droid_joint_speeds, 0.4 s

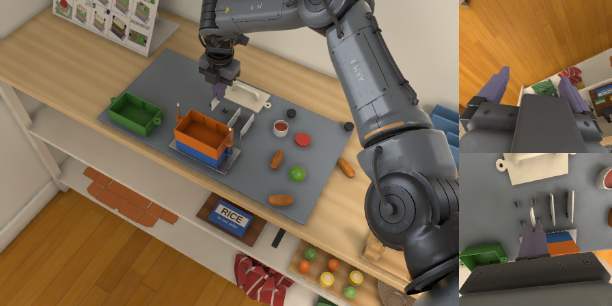R joints 29 108 -79 68 -47 32 23, 125 -823 969, 1 -1 -100, -66 75 -1, 2. L joints 20 -6 -56 93 37 -113 21, 385 -76 891, 0 0 -100, 0 -100 0, 94. Torso joints 477. Base. Camera 360 -93 1794, -20 -53 -82, -95 32 2

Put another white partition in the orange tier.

[0.03, 0.19, 0.44, 0.45, -0.34, -0.12, 0.19, 1.00, 0.00, 0.00, 0.00, 0.00, 0.00, 0.00, 0.00, 0.00, 0.000, 0.000, 0.000, 0.000]
